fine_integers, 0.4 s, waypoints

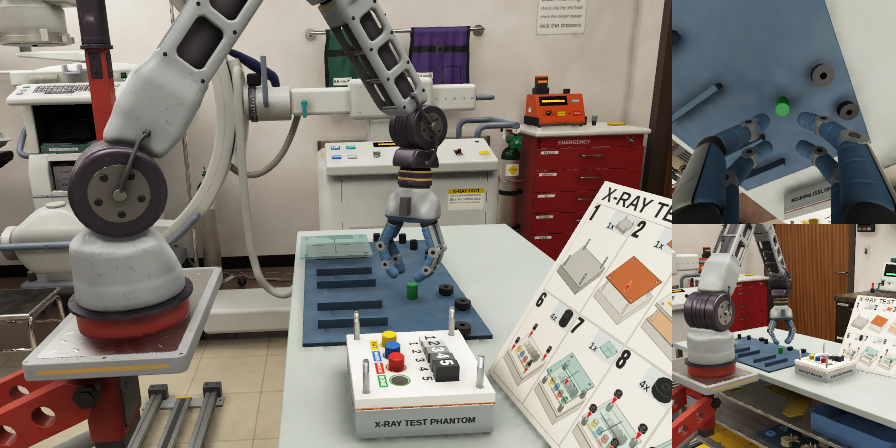R 720 130 69, -7 -11 -99, 86 -51 0, 30, tips 18 -23 147, 18 23 147, -18 22 146, -18 -22 146. Base. Camera 540 -774 405, 5 96 -26, 100 -6 -3
71963,12975,6940,26725,15239,-1695,3003,1799,-2297,14656,1842,2305,14666,-1842,2194,14635,-1842,-2183,14637,0,0,0

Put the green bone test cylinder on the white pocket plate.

72026,13161,4143,26687,15193,-1519,2999,1799,-2189,14655,1842,2200,14668,-1842,2227,14644,-1842,-2138,14603,3,-20,0
